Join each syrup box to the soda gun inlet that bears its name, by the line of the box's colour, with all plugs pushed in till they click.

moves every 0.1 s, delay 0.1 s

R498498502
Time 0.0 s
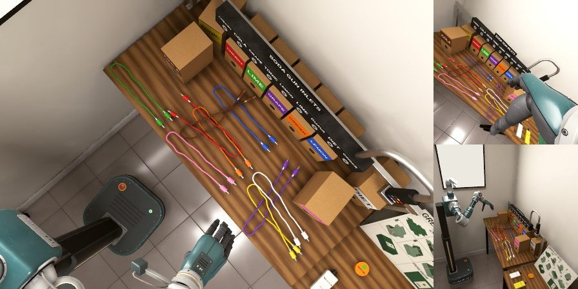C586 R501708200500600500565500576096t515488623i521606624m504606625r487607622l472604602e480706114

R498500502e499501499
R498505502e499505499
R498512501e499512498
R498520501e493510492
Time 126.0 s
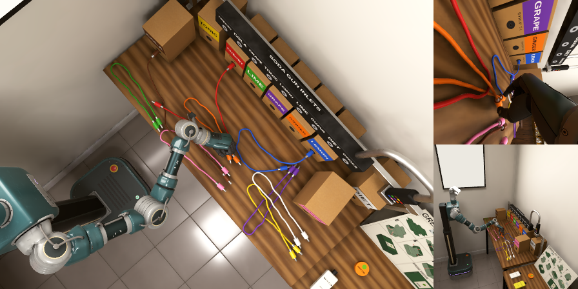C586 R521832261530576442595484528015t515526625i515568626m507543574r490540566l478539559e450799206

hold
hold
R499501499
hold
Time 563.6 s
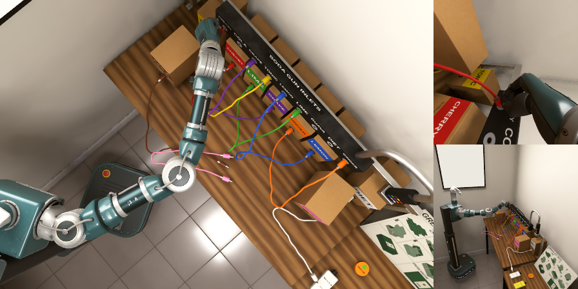C586 R512766361554569548434499575000t513543622i518554625m507544568r490541560l479540555e482741244

R513512500l500499502
Ri501491497m500500502
R511512499
hold
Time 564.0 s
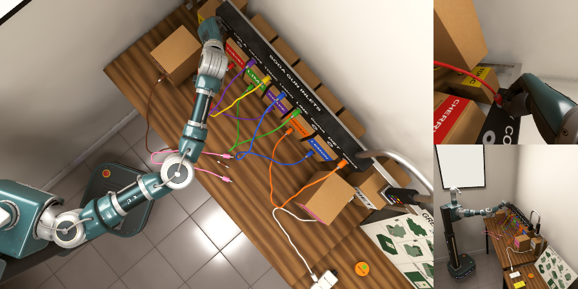C586 R514766361554569549434499575000t513543623i516556626m507543570r490541563l478539557e481742245

hold
hold
R509511498
R504505499t501501500i501495499
R499500499t500499500i500500499
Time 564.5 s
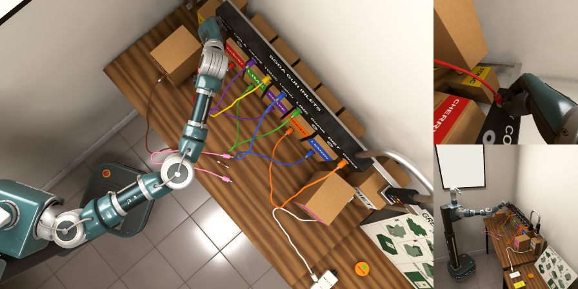C586 R514766361554569549434499575000t513544623i516556626m507544571r490541563l478539557e481742245

R498499499i500501500
R498498498t500498500i500502500
R495490496t500497500i500502500
R490481495t500496500i500502499
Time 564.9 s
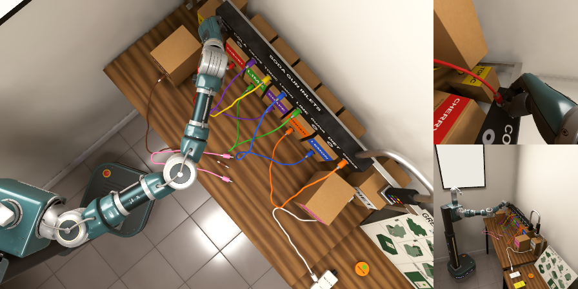C586 R514766361554570547435500576000t513542623i516559626m507544571r490541563l478539557e482741244

R478476492t501489501i499507499m500500501r500500501l500500501
R468478490t501486501i499510499m500500502r500500502l500500502e506487487
R468483491t501488501i499508500
R477488494t501493501i500504500m500500502r500500502
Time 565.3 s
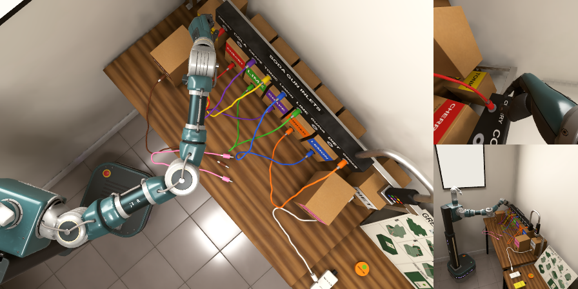C586 R505757358555569547435500576010t514531624i515567625m507544572r490541564l478539558e483737240

R487496497r500499501l501500501
Rr500499501
hold
hold
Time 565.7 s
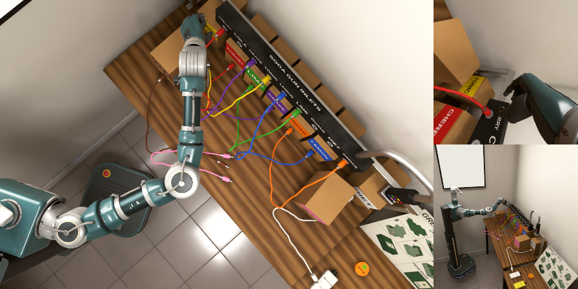C586 R501756358554569547434500576015t515526624i515569625m507544574r490540566l479539559e484735238

hold
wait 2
R505507498t500502500i500499500
R512516497t501511498i501490498m500500499r500500499l500500499
R517524496t501502500i500498500m499500500r500500501l500499500
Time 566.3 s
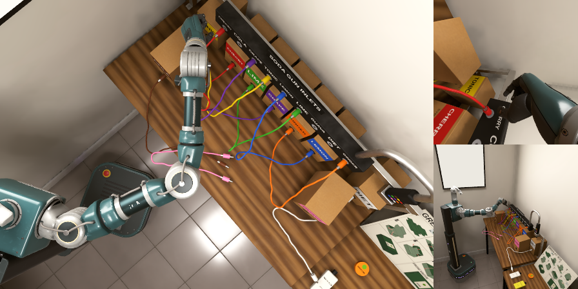C586 R503758357554569547434500575011t515529624i516566625m507544574r490540566l479539559e484736238

R516525497t501508498i501493498r499500500l500500499
R510522499t499496501i499503501m500500501r500500501l500500501
R505517500t499496501
R500510500
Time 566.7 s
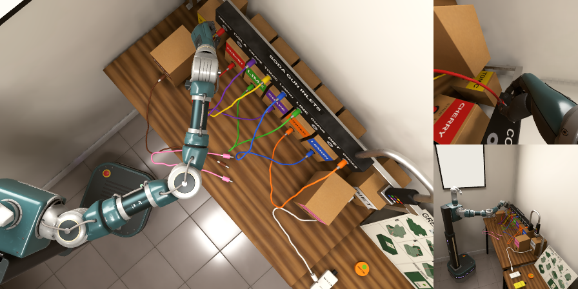C586 R509767357554569547434500576007t515532624i516564625m506544574r490540566l479539559e485740237

hold
Rt500499500
R498499499
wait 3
Rt500506500i500495500
hold
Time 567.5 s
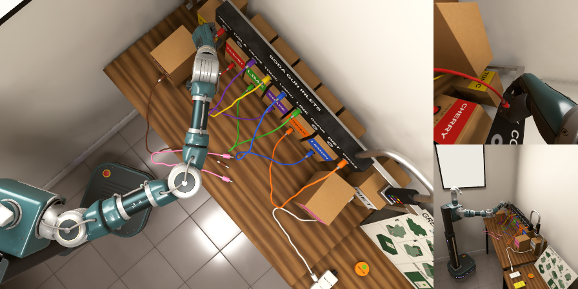C586 R509769357554569547434500575011t515529625i515565625m506544574r490540566l479539560e485741238

Ri500495500
Rt500505500i500495500
Rt500505500i500495500
Rt500505500i501494500
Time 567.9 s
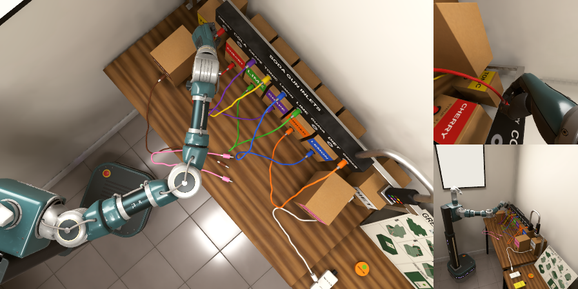C586 R509769357554569547434500575001t515536625i516559626m506544574r490540566l479539560e485741238

Rt500502500i500498500
Rt502519493i503480492m500500498r500500498l500500498
Rt505536480i508464479m500500497r500500497
Rt508549467i512453465m500500497l501500497
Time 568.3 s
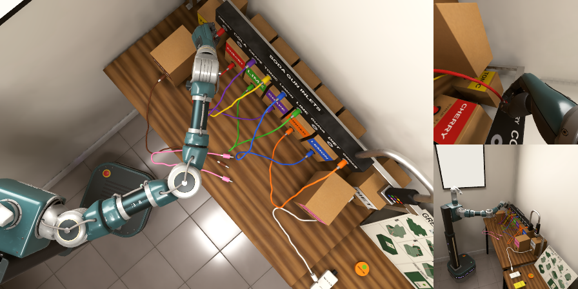C586 R509769357554569547434500575000t515538625i516557626m506544573r490540565l479539559e485741238

Rm500500497r500500497l501501497
Rm500500497r500500497
Rt509544470m500500497l500500498
Rt509542471m500500497r500500497l500500498
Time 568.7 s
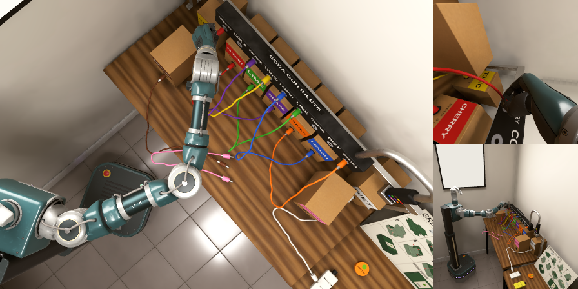C586 R509769357554569547434500575000t514544622i515561626m507544569r491540562l479540556e485741238

R498499500
R498498501m500500497r500500497l500501498
R499498502
R501498503i512448464m500500497r499501498l500501498
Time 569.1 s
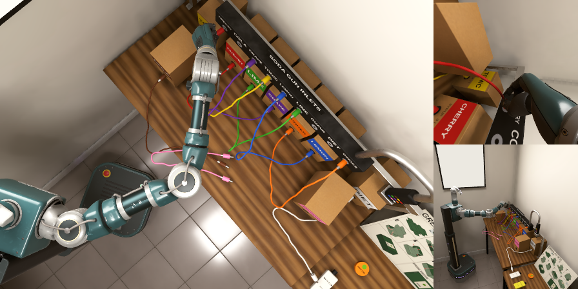C586 R509769357554570547434500575000t514545622i515562626m507544566r491540559l479540553e485741238

R502498503
R504499503
R504500503t508539472m500501498r500501499l500501499
hold
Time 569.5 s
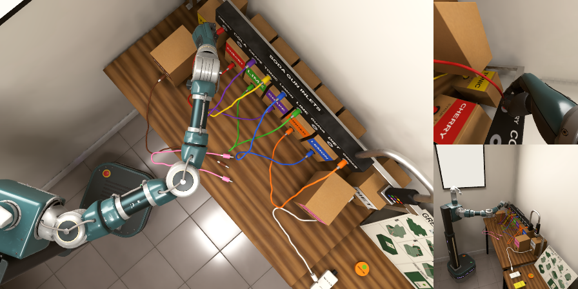C586 R509768357554570547434500575000t515546622i516563627m507544564r490541557l478541552e484741239

hold
Rr500502499
hold
hold
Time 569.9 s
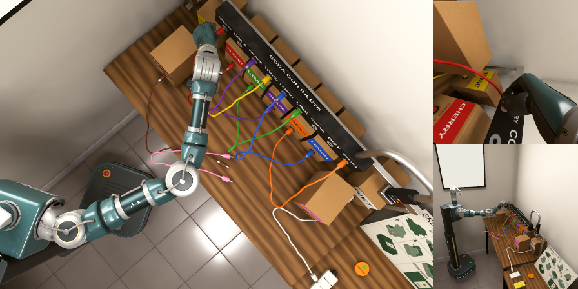C586 R509768358554570547434500575000t517546622i516562626m507545562r490542556l478542551e484741240

hold
R501502501
R499502499t505533479i510453472m500500502r500500501l500499501
R498502498t501513493i505472488m500499505r500500503l500500503
R497501498t499491502i501495498m500499507r500499506l501498507
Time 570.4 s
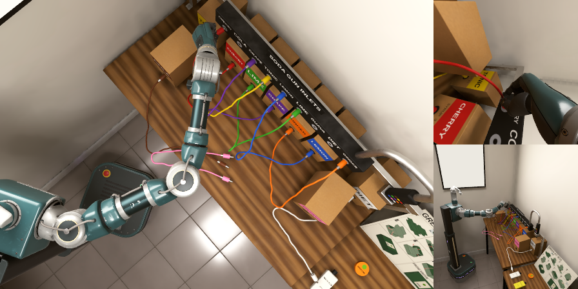C586 R509768357554569548434500575000t516546622i515562626m507545563r490543556l478541552e484742239

R496501497t499486502i500501499m499499508r500497508l500499504
R496500496t499487502r500498506
R496499496t499489501i499504500m500500505r500498503l500500502
Rt500497500i500502500m500500502r500500502
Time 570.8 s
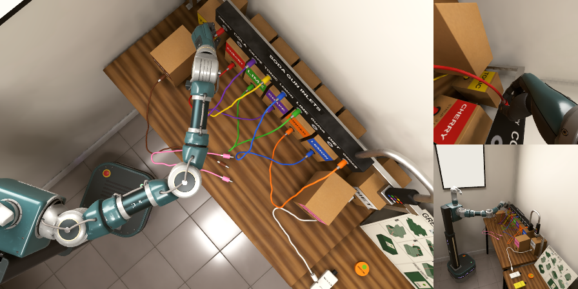C586 R508769357554569547434500575007t515531624i515562625m506544572r490540564l478540556e485742238

Rt500501500m500500502
Ri500499500
hold
Rl501499501
hold
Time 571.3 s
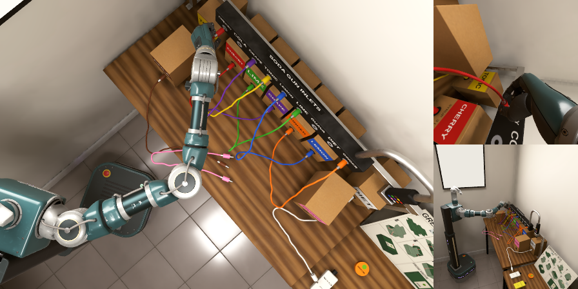C586 R508769357554569547434500575008t515530624i515563625m506544574r490540566l478540558e485741237

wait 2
R498500501
R499500502
hold
R498499500
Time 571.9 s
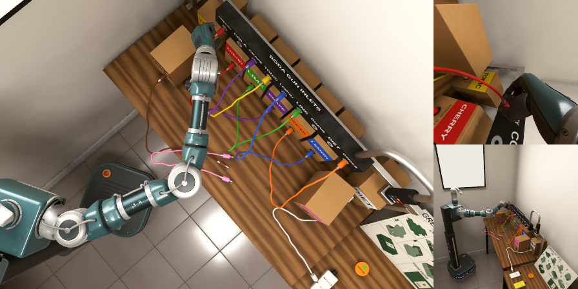C586 R508769357554569547434500576007t515531624i515562625m506544574r490540566l479539559e485742238

hold
hold
Rt500505500i500496500
hold
Rt500505500i500496500
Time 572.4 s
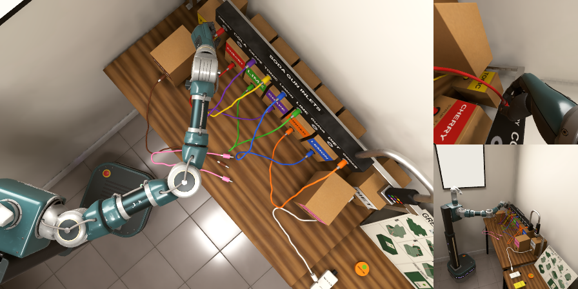C586 R508769357554569547434500575003t515534624i516560625m506544575r490540566l479539559e485742238

Rt500505500i500496500
Rt500503500i500495500
Rt501508497i501492497m500500499
Rt503526488i505475487m500500497r500500497l500500498
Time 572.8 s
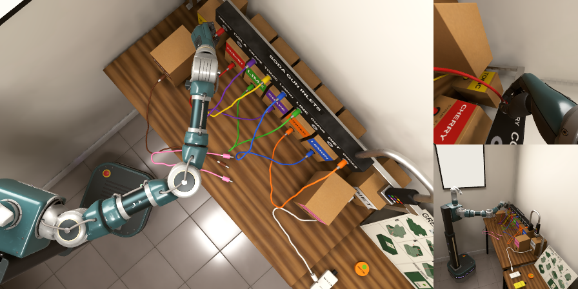C586 R508769357554569547434500575000t515536625i516558626m506544575r490540566l479539559e484742238

Rt506541476i509462475
Rt507546471i510457470m500500497r500500497l501500497
Rm500500497r500500497
Rm500500497r500500497l501501498
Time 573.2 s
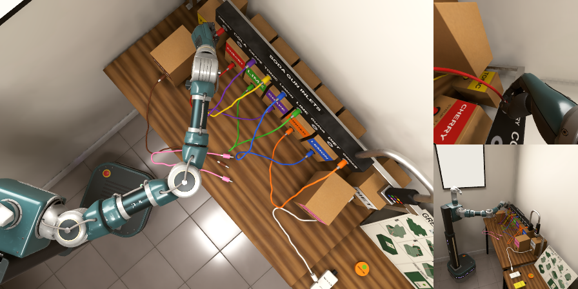C586 R508769357554569547434500576000t515539624i516557625m506544571r490540563l479539557e485742238

Rm500500497r500500497l500500498
Rm500500497r500500497l500500498
hold
Rm500500497r500501497l500501498
hold
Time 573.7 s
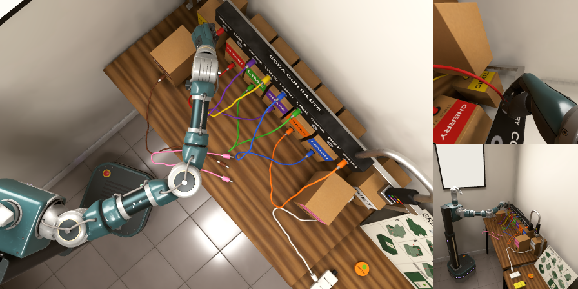C586 R508769357554569547435500576000t515540623i516558625m506544567r491540559l479540553e485742238

Rm500500497l500501498
Rr499501499
hold
Rm500501499r499501499l500501499
R501498500
R504498501
R508499502
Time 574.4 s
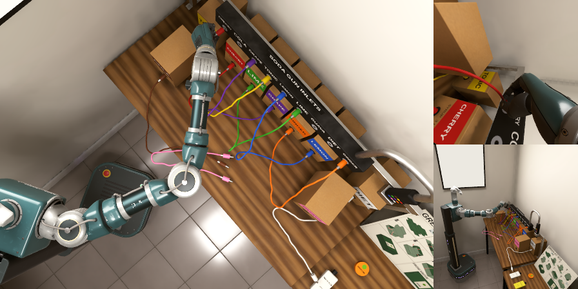C586 R508769357554569547434500575000t515540623i516558625m506545563r490542556l478542551e484742238

R511501504
R515502506
R517502508
R518503509t505539474i510453469r500501500
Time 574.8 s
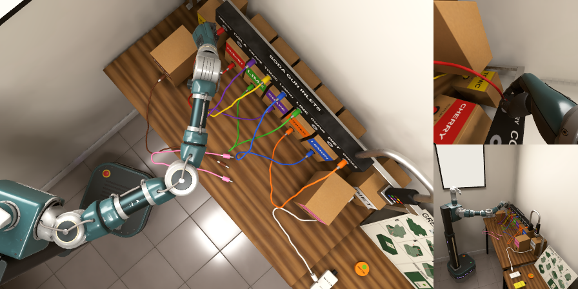C586 R509769358553570547434500575000t518543622i516560626m506545563r490542556l478542551e483742241

R519504510
R521505510
R522506510
hold
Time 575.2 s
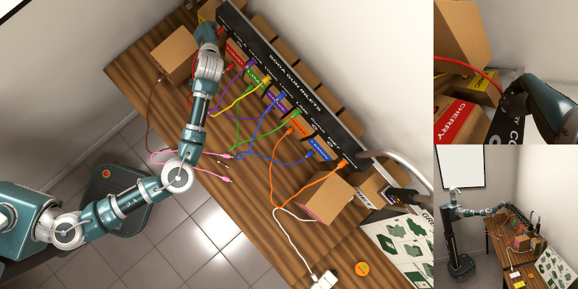C586 R510769358552571548432500574000t521544622i517561625m506545563r490543556l478542551e481743244

R522505510
hold
hold
hold
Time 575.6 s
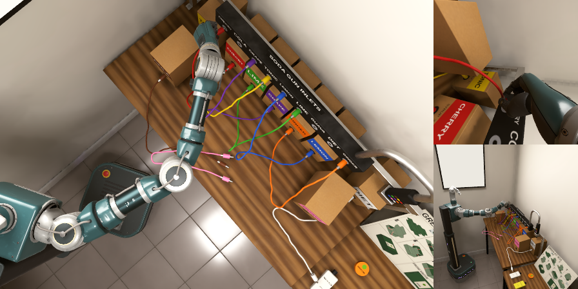C586 R510769359552571548432500573000t522544622i518561625m506545563r490543556l478542551e481743245

hold
R523504508
R524503507
R525502507
R526503507e501496500
R526503507
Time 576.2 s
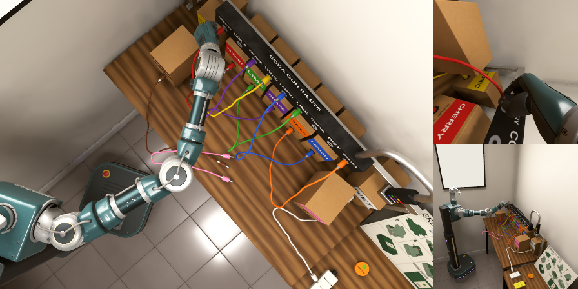C586 R510769359551571548431500573000t522544622i518561625m506545563r490543556l478542551e481743245

hold
hold
R526503506
R527503505
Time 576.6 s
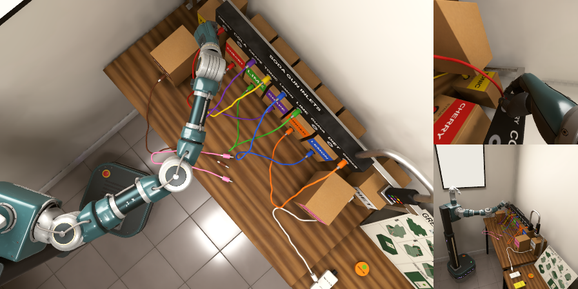C586 R510769358551571548431500573000t522545622i518562625m506545563r490543556l478542551e481742245

R528503505
R528503504
R528503504
R528503504
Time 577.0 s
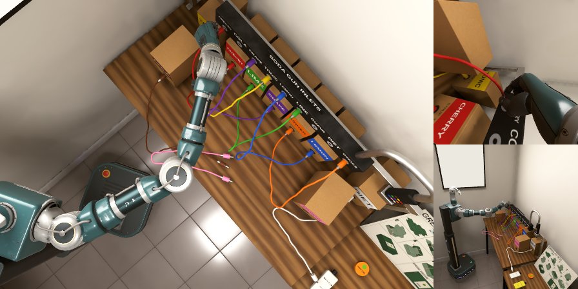C586 R511769358551571549431500572000t522547621i518564625m506545563r490543556l478542551e482742244

R528503504
hold
hold
hold
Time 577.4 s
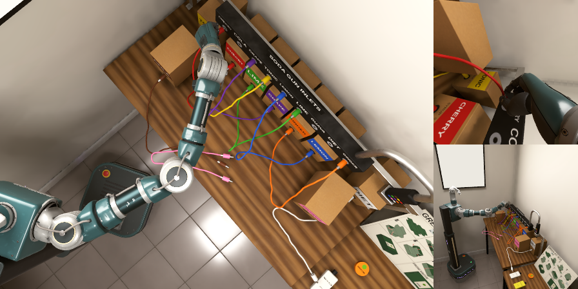C586 R511769358551571549431500572000t522549620i518566625m506545563r490543556l478542551e482742244

R521503503t500532477i508447469
R515503502
R509503501
R503502499
R499502499
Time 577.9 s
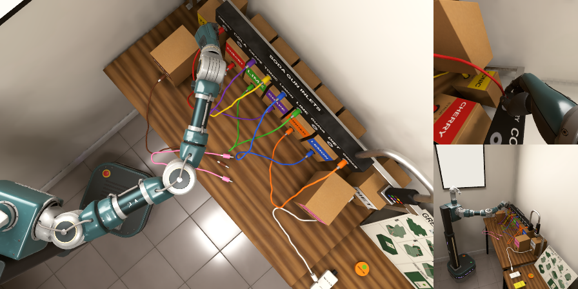C586 R511769357552570549432500573000t520549620i517566626m506545563r490543556l478542551e484742240

R495501499
R495500499
hold
hold
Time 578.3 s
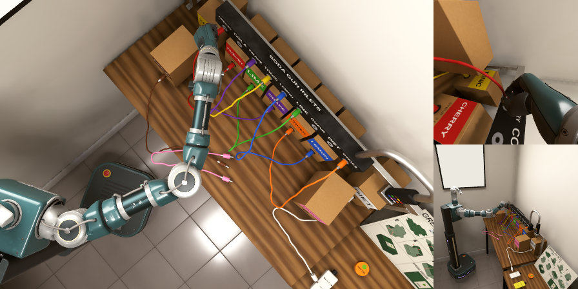C586 R510769357554570548434500575000t517549620i515566626m506545563r490543556l478542551e485742238

R497499499
hold
hold
R496499500t504528482i510452474m500500501r500500501l500500501
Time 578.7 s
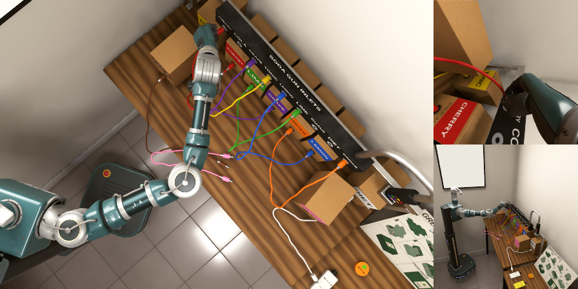C586 R510769357554569547434500575000t517548620i515566626m507545563r490543556l478542551e485742238

R495499501t501510495i505470489m500498504r500499504
R493498502t499488502i501492498m500500506r500498508l501498505
R492496500t499484503i500502500m500499509l501498507
R493496499t498485502l501498506
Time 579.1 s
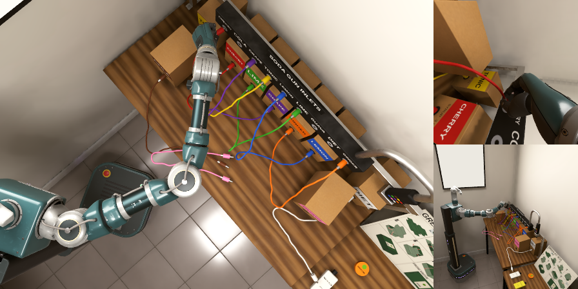C586 R509769358554569547434500575000t516541623i516561625m507544567r490541560l478541553e484741239

R496497499500501500500t499489501m500500505r500500502l500499504
Rt500496500r500500502
Rt501501500
hold
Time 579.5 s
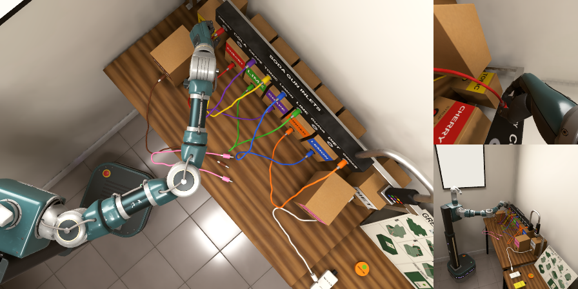C586 R507768358555569547435500576013t515526624i515565626m507544574r490541566l478539559e484741239

Rt500502500
hold
hold
hold
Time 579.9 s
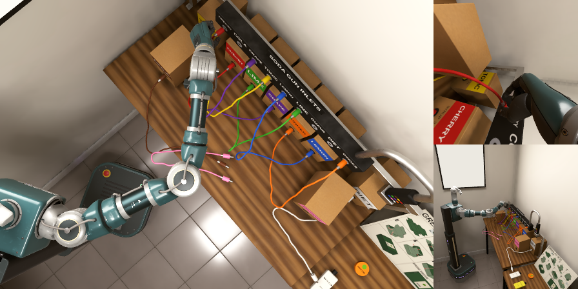C586 R507768358555569547435500576011t515529624i515565626m507544574r490541566l478539560e484741239

hold
R500500498500495500500t500501500i500497500
R501500497500491500500t500505500i500494500
R501500497501492500500i500494500
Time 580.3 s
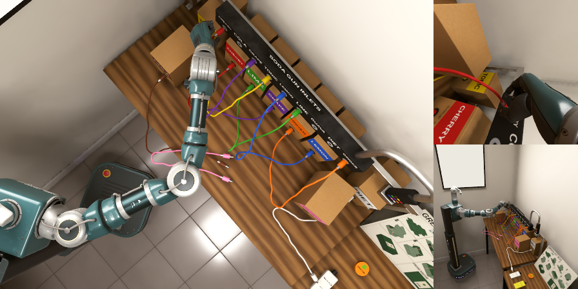C586 R507768358554569548433500575010t515529624i515565626m507544574r490541566l478539560e484741239

Rt500504500i501493500
Rt500504500i501493500
R498499499t500504500i501493500
Rt500502500i500498499
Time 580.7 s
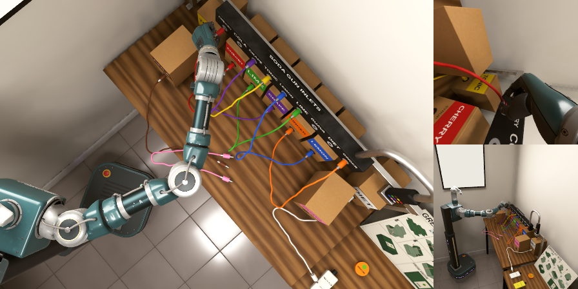C586 R508769358550569552428499570002t515534624i516557626m507544574r490541566l478539560e484743239

Rt502521492i504477490m500499499r500500499l501500499
R501499498t505541477i509459473m500500497r500500497l501500497
R503499496499500500500t509553462i513449456
R506499498m500500497r500500497l501500497
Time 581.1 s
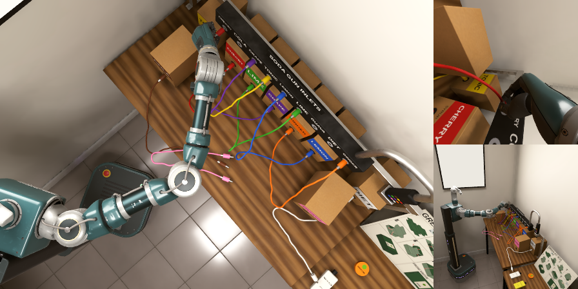C586 R508769358550569552428500570000t515536624i517554626m507544573r490541565l479539558e484743239

R508499501t509549464m500500497r500500497l501500497
R509501505t510544466i514445455m500500497
R511504507t509537472i513447459m500500497r500500497l500500498
R512505506t507532477i511449465m500500497l500501498
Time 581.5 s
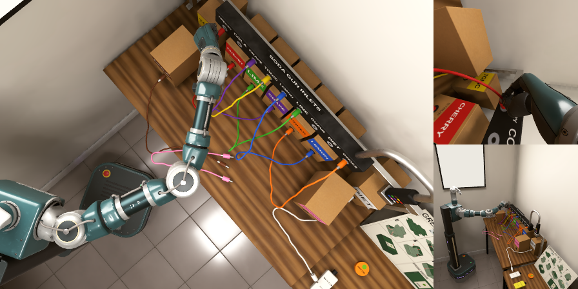C586 R510767356550570552428500569000t514548620i516558626m507544569r490540561l479539555e484743240

Rt506529481i510452470m500500497r500501497
Rt505525485i509456475m500500497
Rt504521489i507460479m500500499r500501499l500501500
Rt503517491i506465483
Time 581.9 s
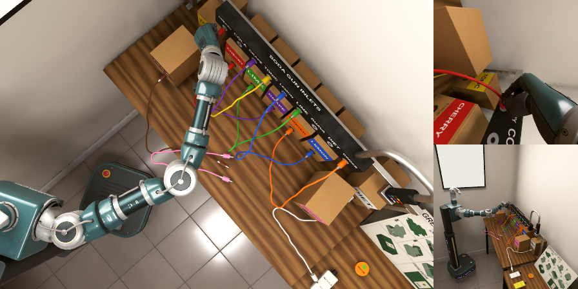C586 R510767357549570552428500569000t515547620i516558626m507544565r490541558l479540553e483743241

Rt503514494i505470487m500500502r500501501
Rt502510496i504475490r500500501l500500501
R510506505t502508497i503479492m500500502r500500502l501500502
R506504504t501499500i501492497m500500504r500498503l500500503
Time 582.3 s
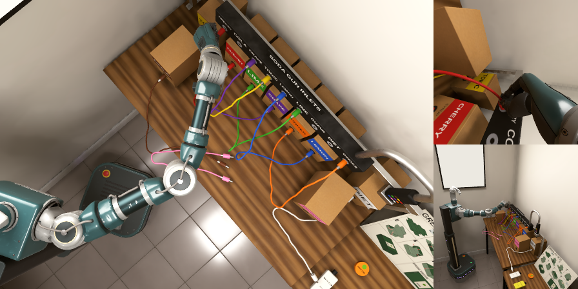C586 R510767357549570552428500569000t515543622i516555626m507544566r490542559l479541553e483743241

R501505502500504499500t499488502i499508499m499500506r500497504l500500503
R495504501500509499500t499486502i499512499m499500506r500498504l500500503
R494503500500509499500t499486502i498513499r500500502
R494502499i498511500m500500502r500500502l500500502
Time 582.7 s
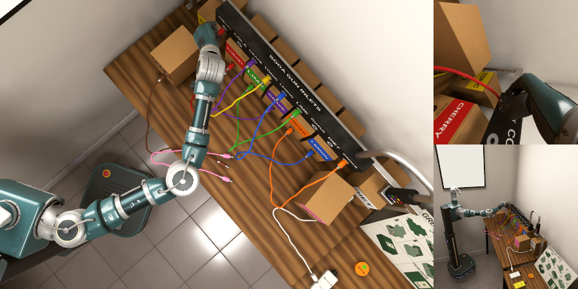C586 R510767358552569549432500573001t515535623i516557625m506544572r490539563l479540557e484742239

R495500498500501500500t500498500r500501501l500499501
R495501498i500500501r500501501
Rt500501500i500498501r500501501l500499501
R498501500
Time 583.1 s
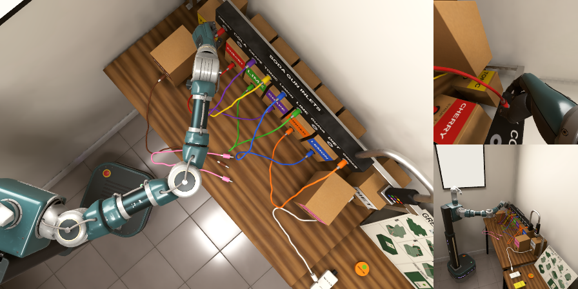C586 R509769357554570547435500576012t515528624i515567625m506544574r491540565l478540559e485742238

Ri500498500
hold
hold
hold
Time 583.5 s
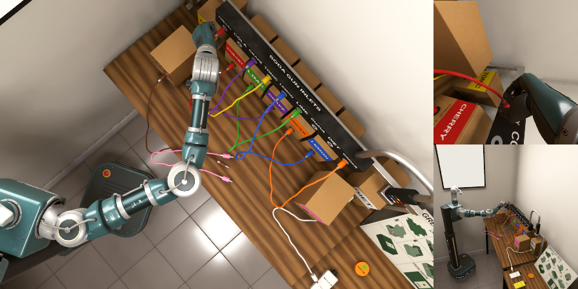C586 R509769358554570547435500576011t515529624i515565626m506544574r490540566l478539559e484742239

hold
hold
R498500498t500501500i500497500
Rt500504500i500495500
Ri500494500
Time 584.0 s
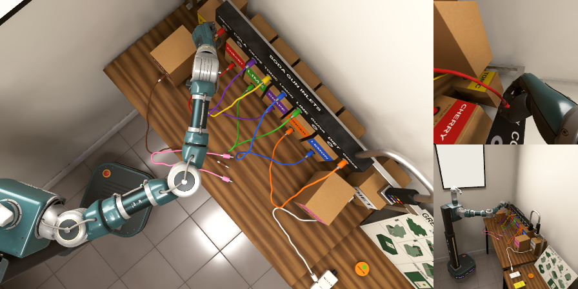C586 R509769357554570547435500576010t515529624i515564626m506544574r490540566l478539559e484742238

Rt500504500i501494500
Rt500503500i501494500
Rt500503500i501494500
Rt500503501
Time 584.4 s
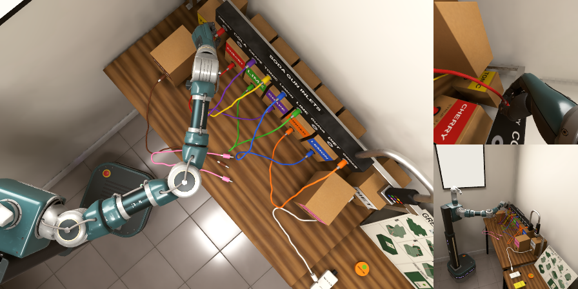C586 R509769357554570547435500576002t515533624i516558626m506544574r490540566l478539559e484742238

R498499499t500499500i500497499
Rt501516494i503481492m500500498r500500499l501500499
Rt504533484i507466481m500500497r500500497l501500497
Rt507545472i511455467m500500497
